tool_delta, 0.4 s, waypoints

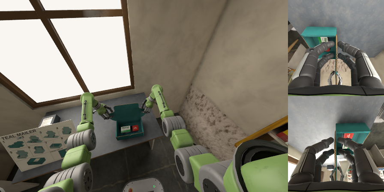R 1 711 524, -40 91 -7, 18 0 -98, 8, tips 18 -13 146, 18 11 147, -18 12 146, -18 -11 147. L -290 711 471, 40 91 7, -17 0 98, 6, tips 18 11 147, 18 -11 147, -18 -12 146, -18 12 146. Base. Camera 887, 0 71 71, 100 0 0

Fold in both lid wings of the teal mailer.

R500500500500500500492t500505500i500496499m500493500r500505499 L500500500500500500494t500497499i500503499m500506500r500493500 B500500500
